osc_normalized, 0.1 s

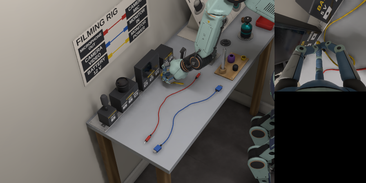R 541 47 46, 66 -24 -71, -67 25 -70, 0, tips 0 -3 142, 9 3 144, -10 1 144. Base. Camera 233 1287 1309, 24 -64 -73, -96 -25 -9

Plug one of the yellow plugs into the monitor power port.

[0.022, -0.008, 0.005, 0.000, 0.000, 0.000, 0.77, 0.000, 0.000, 0.000, 0.000, 0.000, 0.000, 0.000, 0.000, 0.000, 0.000, 0.000, 0.000]
